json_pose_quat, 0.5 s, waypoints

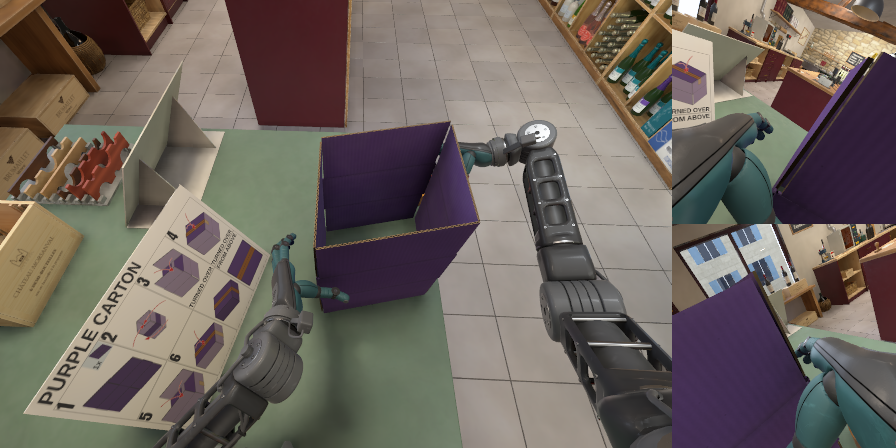R 540 -424 216, -22 83 -51, 96 27 2, 96, tips 15 -36 107, 22 130 107, 4 131 108, -12 131 104. L 457 -107 208, 24 -83 -50, -96 -27 0, 96, tips 15 36 106, 21 -130 107, 4 -130 108, -13 -131 104. Base. Head -25 58. Camera 222 -29 754, 48 -22 -85, -42 -91 0
{"right": {"position": [0.540, -0.424, 0.216], "rotation": [0.387, -0.522, -0.695, -0.307], "gripper": 0.096, "thumb": [0.015, -0.036, 0.107], "index": [0.022, 0.130, 0.107], "middle": [0.004, 0.131, 0.108], "ring": [-0.012, 0.131, 0.104]}, "left": {"position": [0.457, -0.107, 0.208], "rotation": [0.301, 0.691, -0.523, 0.398], "gripper": 0.096, "thumb": [0.015, 0.036, 0.106], "index": [0.021, -0.130, 0.107], "middle": [0.004, -0.130, 0.108], "ring": [-0.013, -0.131, 0.104]}, "base": [0.000, 0.000, 0.000], "head": [-0.437, 1.014]}

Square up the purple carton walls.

{"right": {"position": [0.537, -0.393, 0.164], "rotation": [0.395, -0.507, -0.705, -0.300], "thumb": [0.016, -0.036, 0.106], "ring": [-0.012, 0.130, 0.105]}, "left": {"position": [0.462, -0.148, 0.154], "rotation": [0.295, 0.702, -0.507, 0.404], "thumb": [0.015, 0.037, 0.106], "index": [0.021, -0.129, 0.108], "ring": [-0.013, -0.131, 0.105]}}
